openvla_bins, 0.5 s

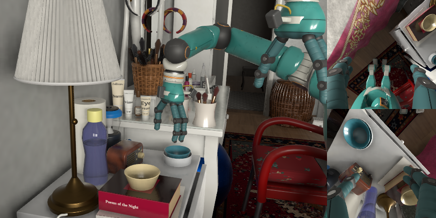R 11 65 928, -11 97 20, 52 23 -82, 99, tips 0 -59 146, 12 57 147, -12 57 147. L 233 -41 573, -3 97 24, -53 -22 82, 126, tips 0 75 145, 12 -74 147, -12 -74 147. Camera 1094, 3 -97 -24

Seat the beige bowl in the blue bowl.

99 148 47 118 124 144 201 128 128 128 128 128 128 128 128 128 128 128 128 128 128 128 255 128 128 128 128 128 128 128 128 128
